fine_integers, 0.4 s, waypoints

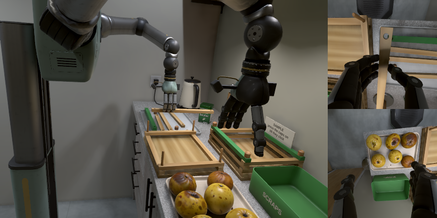R 505 -454 301, 0 0 -100, 0 100 0, 126, tips 0 -75 145, 23 74 147, 0 74 147, -23 74 147. L 473 213 147, 1 -8 -100, 1 100 -8, 16, tips 0 20 145, 23 -14 146, 0 -14 147, -23 -14 147. Base. Camera 198 -934 521, 21 93 -31, 98 -19 8
50459,-45356,30146,-6,-31394,-17,12610,0,-7531,14509,2303,7366,14673,0,7366,14673,-2303,7366,14673,47325,21324,14682,195,31318,-1249,1592,0,1952,14455,2303,-1443,14575,0,-1411,14659,-2303,-1401,14661,0,0,0

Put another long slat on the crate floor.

50467,-45365,30178,-7,-31399,-7,12610,0,-7528,14510,2303,7360,14675,0,7360,14675,-2303,7360,14675,43762,19723,14657,7233,30589,-1268,129,0,-625,13204,2303,-217,14111,0,29,14069,-2303,191,13968,0,-3,-2
